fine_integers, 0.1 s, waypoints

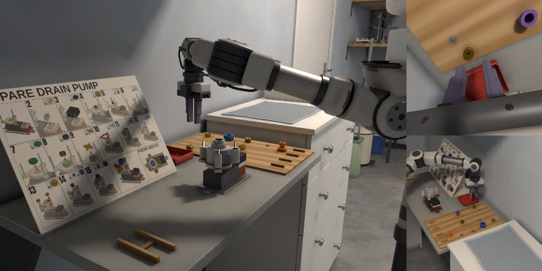R 760 -238 116, 0 0 -100, -86 51 0, 25. Base. Camera 419 858 363, 26 -93 -26, -96 -27 1
76009,-23835,11556,15612,-27260,-69,2523,0,0,0

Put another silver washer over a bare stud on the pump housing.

78354,-28296,6153,14450,-27910,41,2523,-44,-8,-1
